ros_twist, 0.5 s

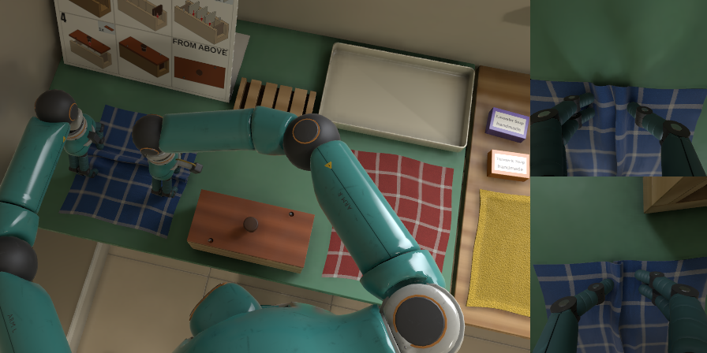R 500 53 17, 0 1 -100, -82 58 0, 31, tips 0 -15 144, 12 30 146, -12 36 147. L 609 206 17, 1 0 -100, 82 -57 0, 45, tips 0 20 145, 12 -41 146, -12 -41 146. Base. Camera 86 -32 1121, 30 -9 -95, -32 -95 -1

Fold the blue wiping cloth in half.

right_twist: {linear: {x: 0.000, y: 0.000, z: 0.001}, angular: {x: 0.00, y: 0.00, z: 0.00}}
right_gripper: {position: 0.000}
right_thumb: {thumb_x: 0.000, thumb_y: 0.037, thumb_z: -0.015}
right_index: {index_x: 0.000, index_y: -0.036, index_z: -0.011}
right_middle: {middle_x: 0.000, middle_y: -0.037, middle_z: -0.012}
left_twist: {linear: {x: 0.000, y: 0.000, z: 0.000}, angular: {x: 0.00, y: 0.00, z: 0.00}}
left_gripper: {position: 0.000}
left_thumb: {thumb_x: 0.000, thumb_y: -0.051, thumb_z: -0.019}
left_index: {index_x: 0.000, index_y: 0.053, index_z: -0.012}
left_middle: {middle_x: 0.000, middle_y: 0.053, middle_z: -0.012}
cmd_vel: {linear: {x: 0.001, y: 0.000}, angular: {z: -0.001}}
